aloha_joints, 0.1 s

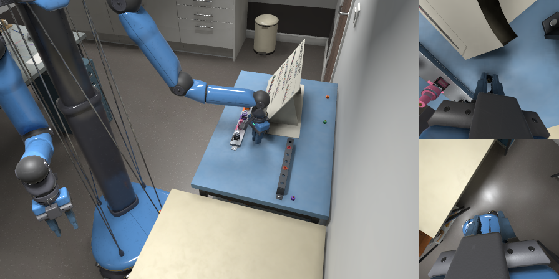R joints 11 -10 129 0 -105 0, 399 -280 228, 24 -5 -97, -20 -98 0, 40. L joints 43 19 67 0 -85 34, 418 534 68, 0 0 -100, 97 -23 0, 14. Torso joints 823. Base. Camera 1067 -228 1067, -56 43 -71, 64 77 -4
[0.754, 0.325, 1.162, -0.002, -1.487, 0.589, 0.14, 0.198, -0.173, 2.250, -0.002, -1.828, 0.003, 0.43, 0.823, 0.000, 0.000, 0.000]

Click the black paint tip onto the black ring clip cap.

[0.747, 0.239, 1.362, -0.019, -1.561, 0.484, 0.00, 0.201, -0.174, 2.252, -0.001, -1.828, 0.001, 0.43, 0.823, 0.000, 0.000, 0.000]
